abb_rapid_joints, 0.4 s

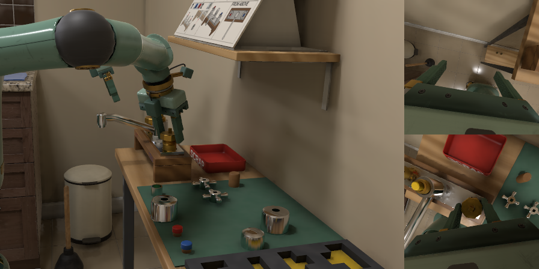R joints 119 43 -107 108 -111 73 8, 554 -149 100, 27 21 -94, 61 -79 0, 45. L joints 73 68 -48 129 113 -118 -87, 473 309 120, 34 0 -94, 0 -100 0, 110. Torso joints 227. Base. Camera 298 -1183 385, 30 92 -25, 95 -30 4
T_ROB_R: MoveAbsJ [118.6,42.9,-107.3,108.2,-110.9,73.1,8.1], vmax, fine, tool0;
T_ROB_R: g_MoveTo 45.3;
T_ROB_L: MoveAbsJ [72.6,68.4,-47.8,129.4,113.0,-117.5,-87.1], vmax, fine, tool0;
T_ROB_L: g_MoveTo 110.0;
Set_torso [227.2];
Set_base [0.0,0.0,0.0];

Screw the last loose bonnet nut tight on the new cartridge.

T_ROB_R: MoveAbsJ [119.9,32.8,-108.8,107.9,-126.5,91.7,66.1], vmax, fine, tool0;
T_ROB_R: g_MoveTo 35.4;
T_ROB_L: MoveAbsJ [72.2,68.4,-47.8,129.3,112.5,-117.2,-87.3], vmax, fine, tool0;
Set_torso [228.9];
Set_base [0.0,0.2,0.0];
